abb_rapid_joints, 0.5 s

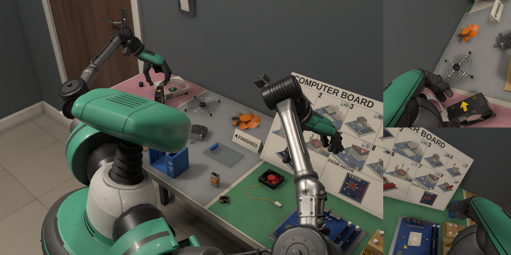R joints 141 42 -86 106 -89 94 -117, 501 -103 279, -1 0 -100, 100 0 -1, 96, tips 15 -12 123, 21 106 124, 4 106 125, -13 107 122, -28 104 102. L joints 112 96 -80 59 116 -86 -56, 405 671 108, 3 -8 -100, -93 37 -6, 37, tips 15 -21 124, 24 -73 126, 6 -73 125, -10 -40 66, -21 -39 59. Torso joints 149. Base. Camera -46 -697 901, 32 75 -58, 91 -41 -3
T_ROB_R: MoveAbsJ [140.9,42.5,-86.3,105.6,-89.3,93.5,-117.0], vmax, fine, tool0;
T_ROB_R: g_MoveTo 96.0;
T_ROB_R: Set_thumb [15.0,-12.0,123.1];
T_ROB_R: Set_index [21.1,105.6,124.2];
T_ROB_R: Set_middle [3.9,106.3,125.3];
T_ROB_R: Set_ring [-12.5,106.7,121.6];
T_ROB_R: Set_little [-28.1,104.4,102.2];
T_ROB_L: MoveAbsJ [112.3,96.5,-80.0,58.8,116.1,-85.6,-56.3], vmax, fine, tool0;
T_ROB_L: g_MoveTo 36.7;
T_ROB_L: Set_thumb [15.2,-21.2,124.1];
T_ROB_L: Set_index [23.9,-72.8,125.6];
T_ROB_L: Set_middle [6.0,-73.1,125.4];
T_ROB_L: Set_ring [-9.9,-40.2,66.4];
T_ROB_L: Set_little [-20.8,-38.9,59.5];
Set_torso [149.3];
Set_base [0.0,0.0,0.0];

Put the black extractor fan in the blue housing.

T_ROB_L: MoveAbsJ [112.0,93.6,-78.8,56.7,113.1,-88.8,-62.4], vmax, fine, tool0;
T_ROB_L: g_MoveTo 36.6;
T_ROB_L: Set_thumb [15.3,-20.9,124.1];
T_ROB_L: Set_index [23.8,-73.0,124.9];
T_ROB_L: Set_middle [6.0,-73.2,124.8];
T_ROB_L: Set_ring [-10.1,-39.7,65.8];
T_ROB_L: Set_little [-20.6,-38.7,59.3];
